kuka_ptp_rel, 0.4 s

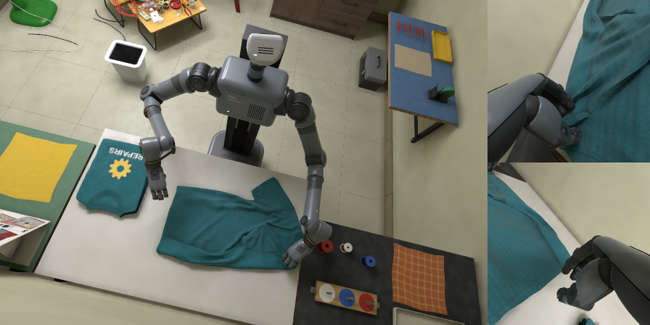R joints 6 54 -6 129 51 -65 12, 545 -248 146, 17 8 -98, 88 43 18, 23, tips 16 27 124, 25 67 125, 6 67 125, -14 67 121. L joints 19 38 -1 85 58 -60 -43, 657 384 26, 26 7 -96, -75 64 -16, 31, tips 16 -23 124, 26 -71 125, 6 -71 124, -15 -70 121. Torso joints 620. Base. Camera 821 27 1324, -40 2 -92, -24 96 13

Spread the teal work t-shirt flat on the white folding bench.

L: PTP_REL {A1 0.10, A2 -0.20, A3 -0.19, A4 -0.42, A5 -0.07, A6 0.32, A7 -0.21}
L: GRIP(23.4)
L: SET_thumb({thumb_x -0.1, thumb_y -6.2, thumb_z 0.0})
L: SET_index({index_x 0.1, index_y 5.5, index_z 0.0})
L: SET_middle({middle_x 0.0, middle_y 4.4, middle_z 0.1})
L: SET_ring({ring_x 0.9, ring_y 6.0, ring_z 0.0})
